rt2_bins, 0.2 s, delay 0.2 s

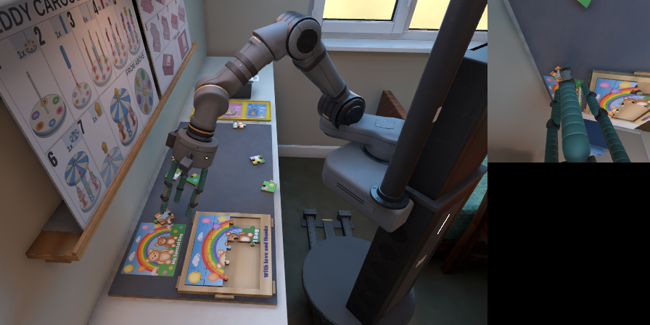R 258 593 54, -1 42 -91, 2 -91 -42, 57. Base. Camera -301 779 633, 64 -46 -61, -58 -82 1

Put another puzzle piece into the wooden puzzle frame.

0 130 130 125 131 128 131 142 128 128 128
